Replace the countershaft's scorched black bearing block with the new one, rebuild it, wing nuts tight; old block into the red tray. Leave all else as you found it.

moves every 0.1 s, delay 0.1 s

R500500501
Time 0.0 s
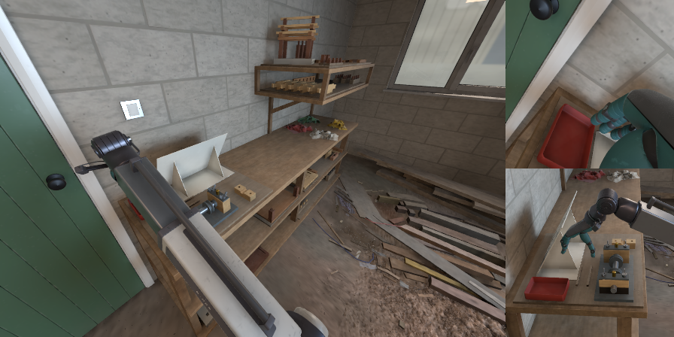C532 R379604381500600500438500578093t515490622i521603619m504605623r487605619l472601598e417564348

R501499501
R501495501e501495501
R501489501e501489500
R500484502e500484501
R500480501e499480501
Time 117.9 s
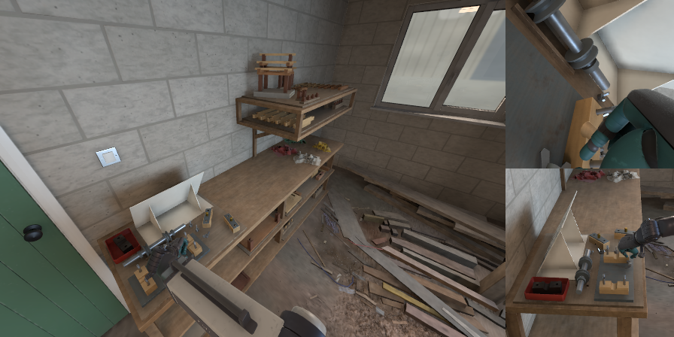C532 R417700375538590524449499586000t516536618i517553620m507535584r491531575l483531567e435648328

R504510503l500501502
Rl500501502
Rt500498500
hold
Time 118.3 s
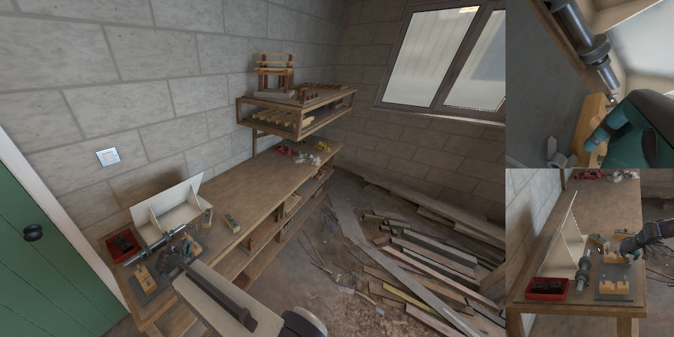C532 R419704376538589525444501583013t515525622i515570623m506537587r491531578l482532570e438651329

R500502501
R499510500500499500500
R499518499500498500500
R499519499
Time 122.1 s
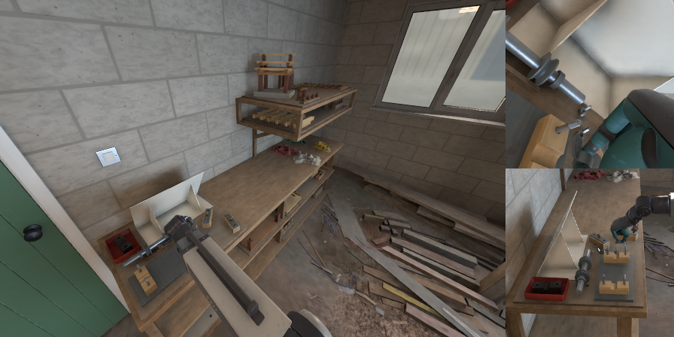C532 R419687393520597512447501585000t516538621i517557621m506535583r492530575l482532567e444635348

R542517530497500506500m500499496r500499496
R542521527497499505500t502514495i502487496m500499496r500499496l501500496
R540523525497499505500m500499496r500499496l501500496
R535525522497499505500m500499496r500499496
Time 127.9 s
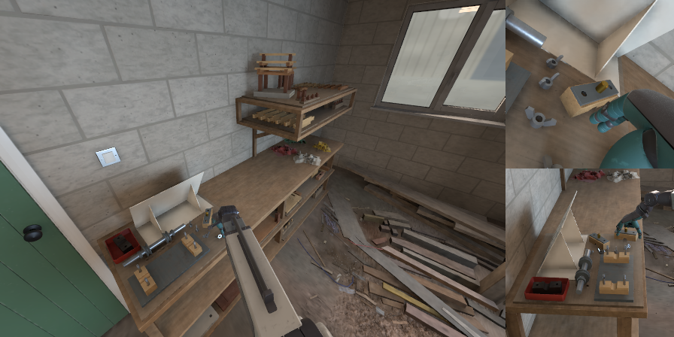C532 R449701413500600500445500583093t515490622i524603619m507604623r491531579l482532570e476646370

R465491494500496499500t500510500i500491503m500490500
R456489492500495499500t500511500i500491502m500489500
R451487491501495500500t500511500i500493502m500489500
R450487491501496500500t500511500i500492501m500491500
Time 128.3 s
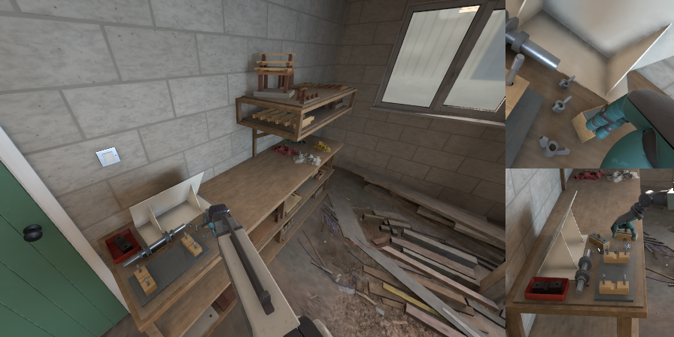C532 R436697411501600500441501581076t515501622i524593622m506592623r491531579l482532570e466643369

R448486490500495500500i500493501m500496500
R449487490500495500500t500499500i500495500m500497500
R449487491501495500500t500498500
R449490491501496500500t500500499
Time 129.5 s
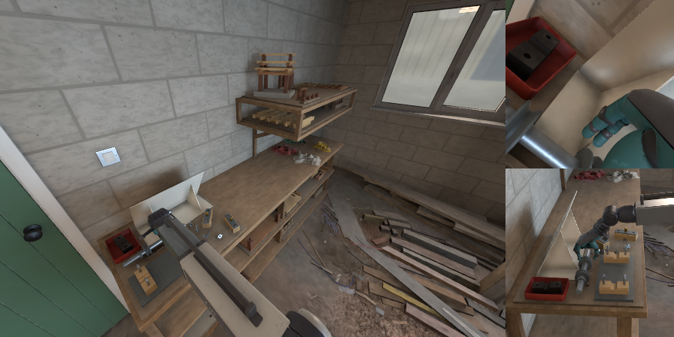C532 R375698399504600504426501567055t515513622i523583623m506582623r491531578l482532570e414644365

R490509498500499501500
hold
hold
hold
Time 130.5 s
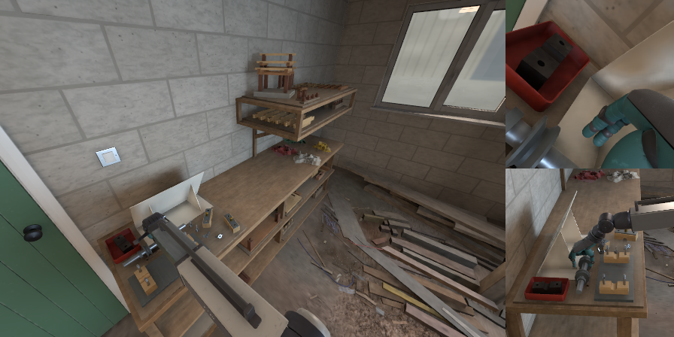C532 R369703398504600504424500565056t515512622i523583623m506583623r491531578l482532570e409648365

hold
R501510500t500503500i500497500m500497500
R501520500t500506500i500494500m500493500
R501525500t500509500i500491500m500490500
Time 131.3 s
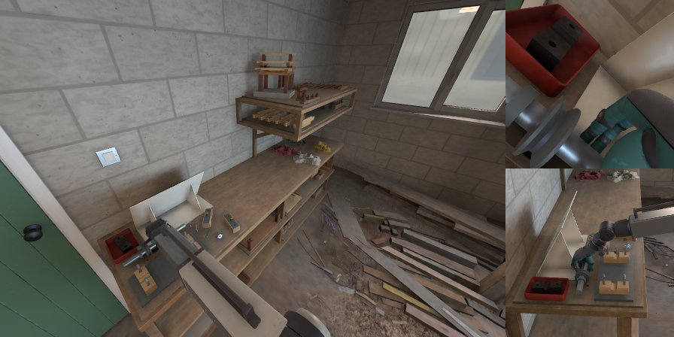C532 R370713398504600504425500566032t515523622i523571623m506570623r491531578l482532570e409656365

Rt500506500i500493499m500495500
Rt500509500i500495499m500495500
Rt500511500i501500500
Rt500507497i499498499m500496498
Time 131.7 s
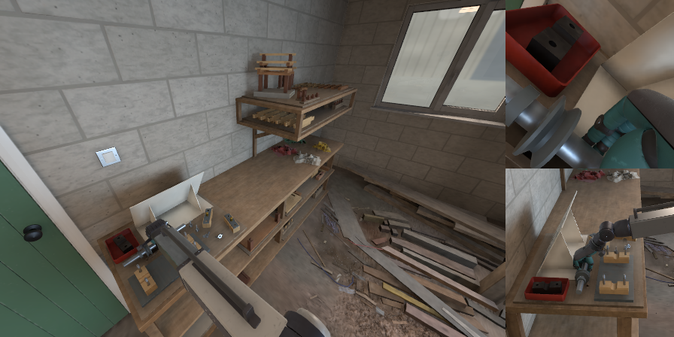C532 R370713398504600504425500566017t515529622i524561622m506560623r491531578l482532570e409656365

Rt503523489i498489497m499488494r500499496l501500498
Rt505536478i496480493m498480488l502499496
Rt506539476i497479492m498479488r500499496
Rt506540476i497478491m498479488r500499496l502499496
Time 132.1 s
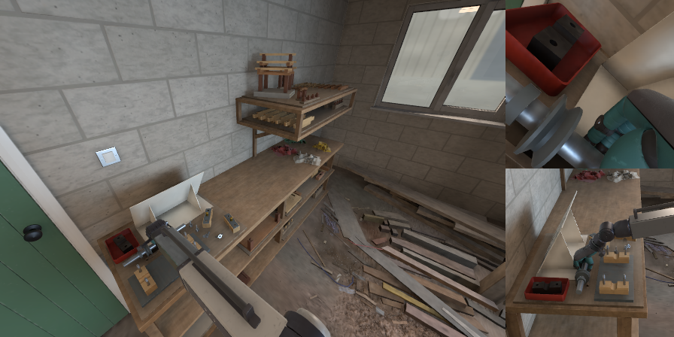C532 R370713398504600504425500566010t515532621i523559622m507557622r492531576l482532568e409657365

Rr500499496l501499496
Ri493480492r500499496l501499496
Rr500499496l501499496
R501495500r500499496l501500497
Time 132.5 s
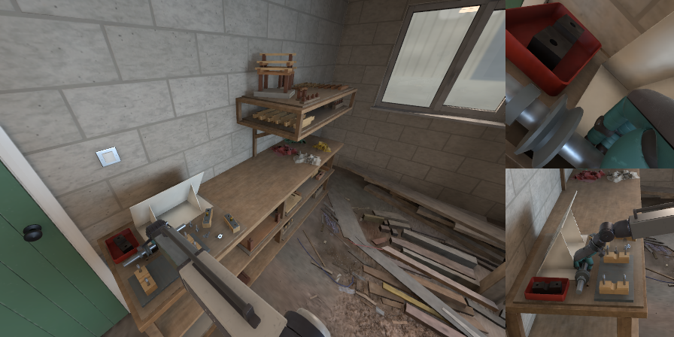C532 R370713398504600504425500566009t515533621i523558622m506556622r492529572l483530563e409657365

R501488500r500499496
R501478500r500499496l500501498
R502468499
R505459496t506540475m498479488r500500496l500501498
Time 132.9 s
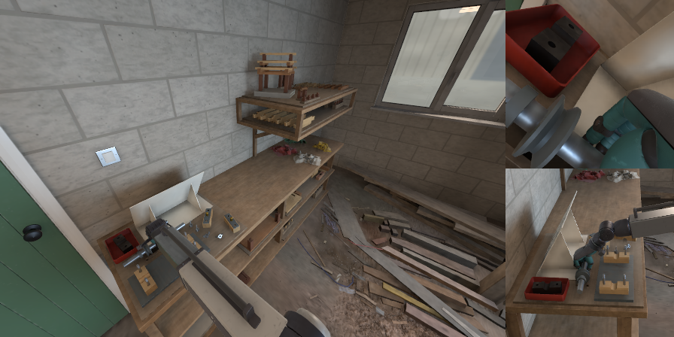C532 R370711398504600504425501566010t515532621i525558622m506556622r492528568l484530559e410654364

R512461490
R519465483
R526469478
R529469475t507540475m498479487r500501498
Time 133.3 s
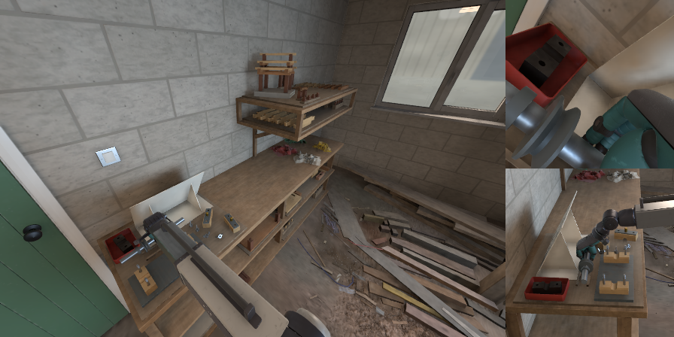C532 R374698394504600504425500566009t515533621i526558622m507556622r492528565l483531557e414643360

R531471473
R532476472
R531492473
R527509477
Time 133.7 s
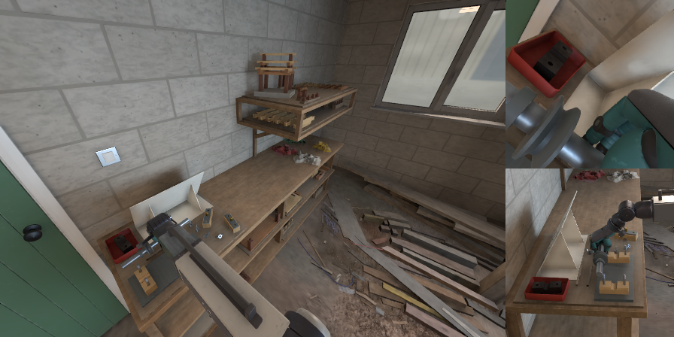C532 R386688383503600504425500566009t515532621i525558622m506556622r492529564l483531556e427635349

R521524482
R514529488
R509526493
R505517497
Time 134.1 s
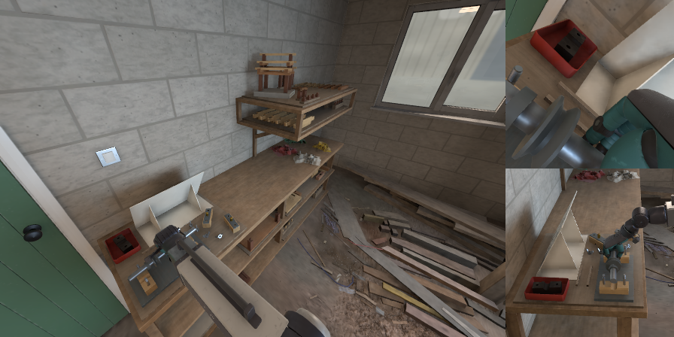C532 R395698375504600504425500566009t515532621i525558622m506556622r492529564l483531556e435643341

R502507499
hold
hold
hold
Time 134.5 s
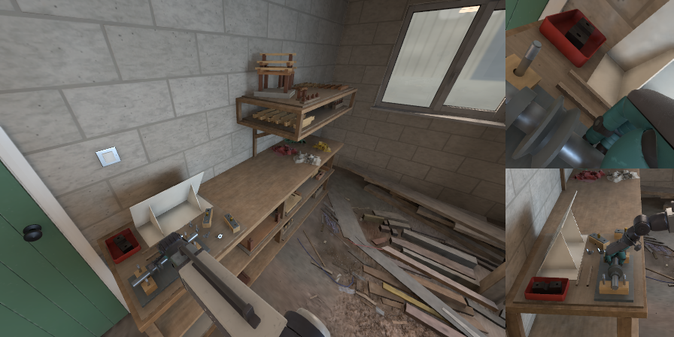C532 R396705374504600504425500566009t515532621i525558622m506556622r492529564l483531556e436649341

R502495501499502501500
R502496502498504502500
R501498501498504501500
R501499500
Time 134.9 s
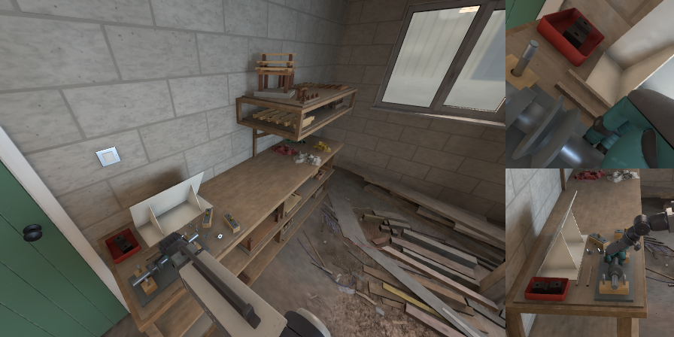C532 R396705374502600503427500568009t515532621i525558622m506556622r492529564l483531556e436649341

R501500500
R501501501
R501502500
R501502500
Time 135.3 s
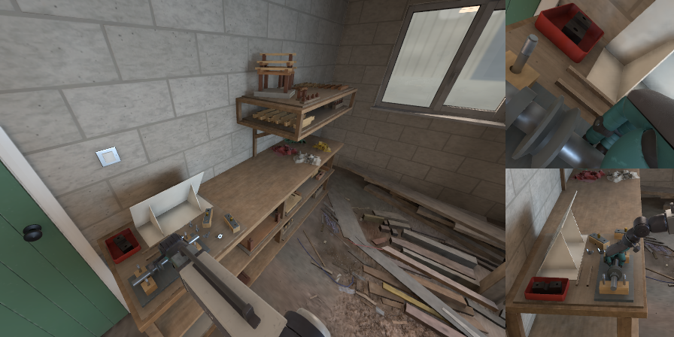C532 R396707374503600502428501569009t515532621i525558622m506556622r492529564l483531556e436651341

R501500500
R500497501
hold
R501496500
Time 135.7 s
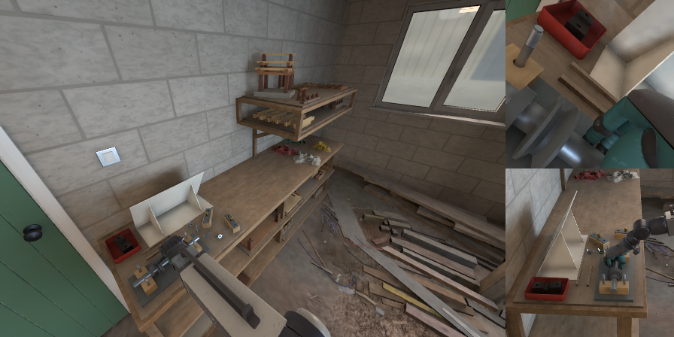C532 R396710375503600502428501569009t515532621i525558622m506556622r492529564l483531556e436653341

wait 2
R501501500t503523491i497490497m500489495
R501502500t500499500i500501500m500501500r501500500
R501502500r500500501
Rr499500500
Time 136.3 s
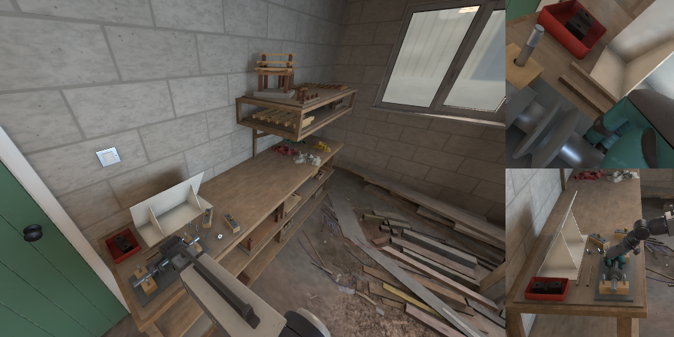C532 R396710375503600502428500569011t515532621i525559622m506557623r493529564l483531556e435653341

Rt500500499i500500501m500500499r499500500
Rt500500499i500501500m500501499
Rt500496500i500505501m500505500
R501500501t500493500i499510500m500510500r500501505l499501505
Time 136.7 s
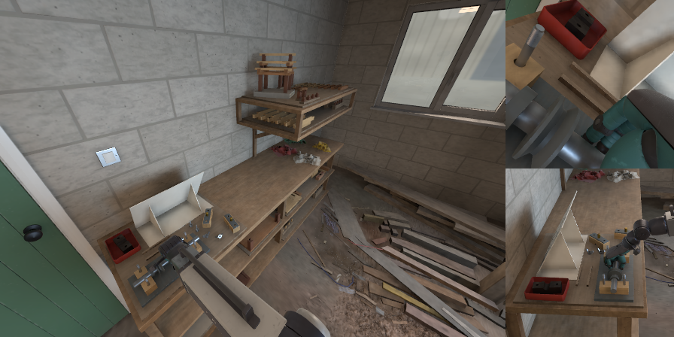C532 R396710375503600502428500569015t514530621i526561623m506559622r492529565l483531557e435653341

R501491501t501491501i498513500m500512501r500501506l499500508
R501479501t501491501i498511500m500512501l499501513
R501470501t500491500i499509499m500511500r499500503l500501506
R502469503500499500500t500491500i500509500m500511500r499501503
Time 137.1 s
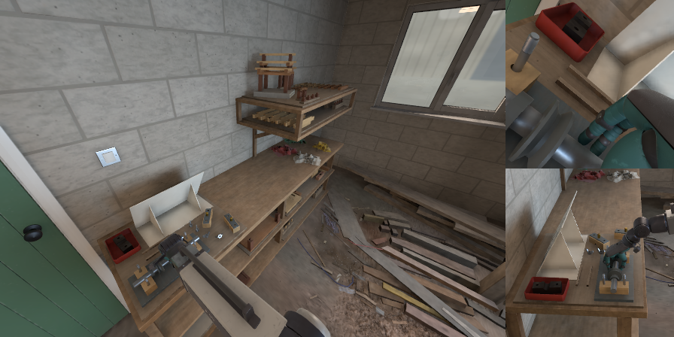C532 R396706375503600502428500569036t515521622i524573623m506571623r492530571l482531565e435650341

R505472512500495500500t500490500i500510500m500511500r499501503l501501502
R509476524499491501500t500489500i500510500m500511500r500501503l501500504
R515480537499488501500t500491500i500508499m500509500r500501503
R519484546499486500500t500496500r500501502l501500502
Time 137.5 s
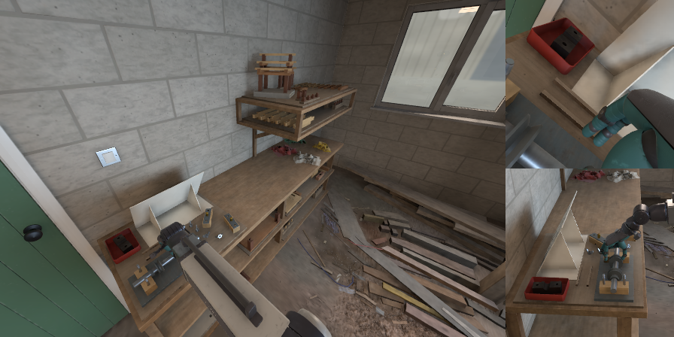C532 R398694379502600502423500564061t515509622i524585623m506585623r492531575l481532569e438640346

R521487551499484500500r500500502
R520491550499483500500i500501500
R519496547500483500500
R519502547500483500500
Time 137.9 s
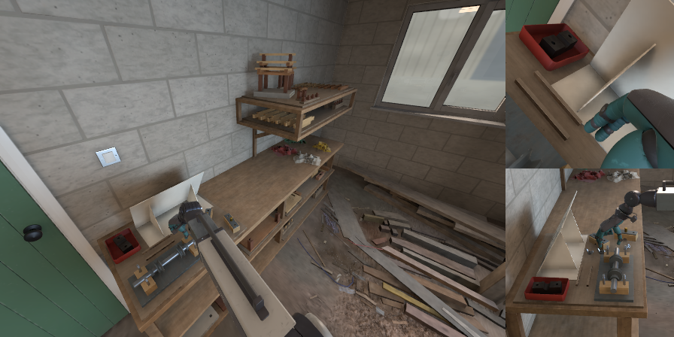C532 R406688398501600501411501546070t515505622i524590622m506590623r492531578l482532571e446635369

R521507549500484500500
R521510551499485500500
R522511553499484500500
R522512553500483500500
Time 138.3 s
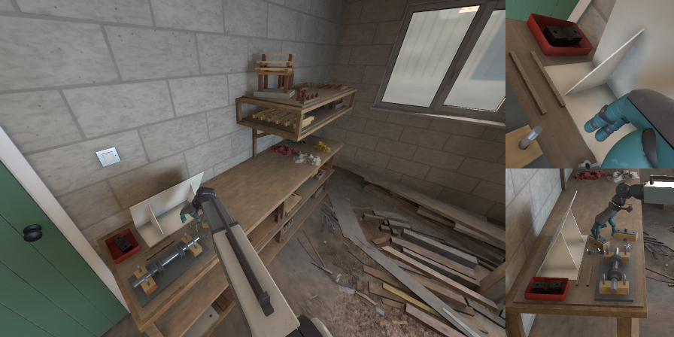C532 R414691418501600500403501524070t515505622i524590623m506590623r492531578l482532571e453637393

R521512552500483500500
R520512548500485500500
R514513535500489500500
R509514522500493500500
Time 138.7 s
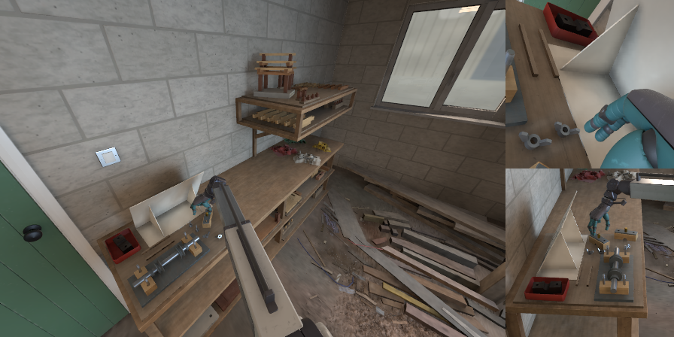C532 R423695439500600500400500500070t515505622i524590623m506590623r492531578l482532571e459642420

R504510509500497500500
hold
R500500500
hold
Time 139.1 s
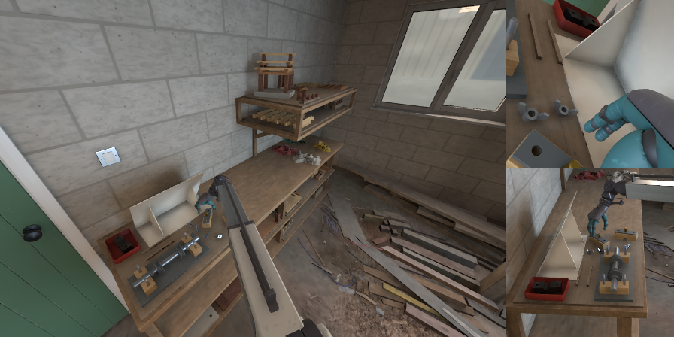C532 R425700445500600500400500493070t515505622i524590623m506590623r492531578l482532571e461646427

hold
hold
R499500500
hold
R499500500
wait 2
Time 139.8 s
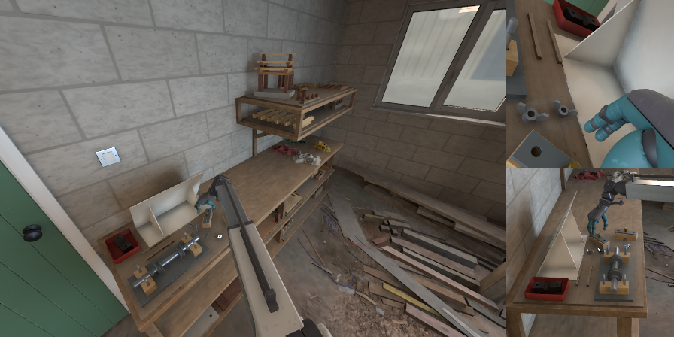C532 R425700445500600500400500493070t515505622i524590623m506590623r492531578l482532571e460646427

hold
R500507500t500503500i500494500m500497500
R499514500t500506500i500490500m500493500
R499520500t500509500i500488500m500490500
R499522500t500510500i500489500m500489500
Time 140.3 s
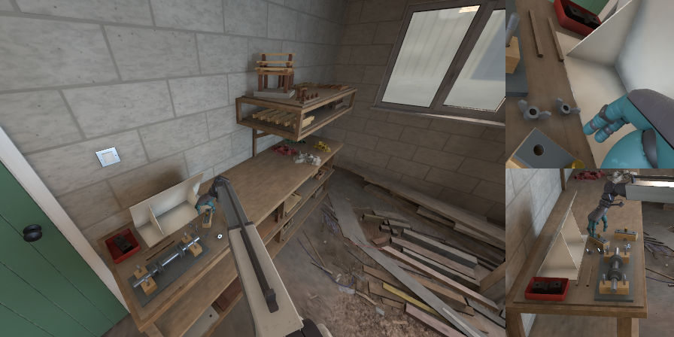C532 R425702445500600500400500494063t515508622i524585623m506588623r492531578l482532571e460648427

R500520500t500508500i500489500m500489500
R500516500t500506500i500489500m500489500
R500509500t500502500i500496500
R499503500t500494500i500502500m500495500
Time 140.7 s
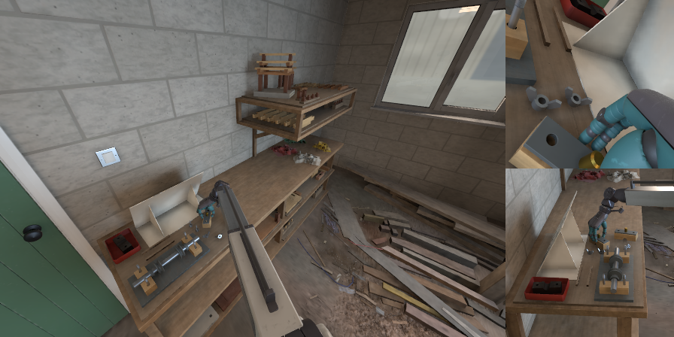C532 R425710445500600500400500494042t515516622i524572623m506574623r492531578l482532571e460655427

Rt500503499i499497500m500498499
Rt501514497i499492499m500495498r500499496l501500497
Rt502522495i498488498m500490496l502499496
Rt502522495i499488498m500488496r500499496
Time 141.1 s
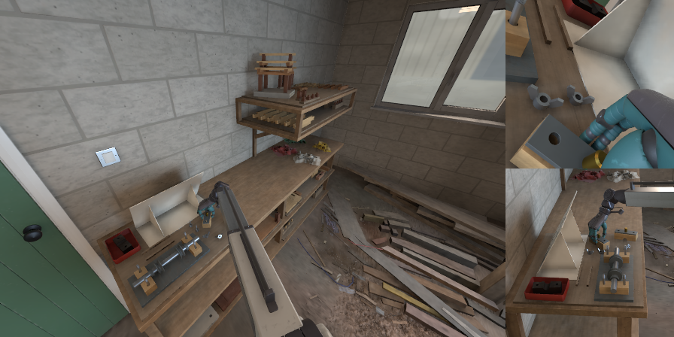C532 R425711444500600500400500493040t515515622i524571623m506571623r492531577l482532570e460656427

Rt502523495i499486498m500486496r500499496l502500496
Ri499486497r500499496l502499496
Rr500499496l501499496
R500498499r500499496l501499496
